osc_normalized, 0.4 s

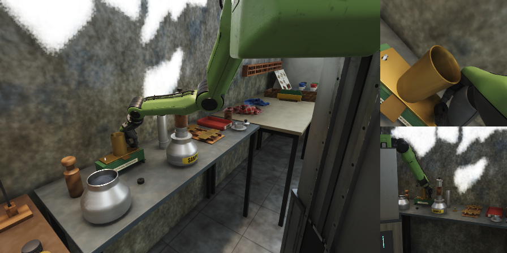R 500 -474 101, -12 -20 -97, 86 -51 0, 11, tips 13 28 124, 16 63 125, 7 45 62, -10 43 56. Base. Camera 170 320 480, 8 -94 -34, -100 -7 -2

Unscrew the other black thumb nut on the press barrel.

[0.000, 0.000, 0.000, 0.000, 0.000, 0.000, 0.65, -0.016, -0.133, 0.028, -0.009, 0.121, 0.033, 0.000, 0.000, 0.000, 0.000, 0.000, 0.000, 0.000, 0.000, 0.000]
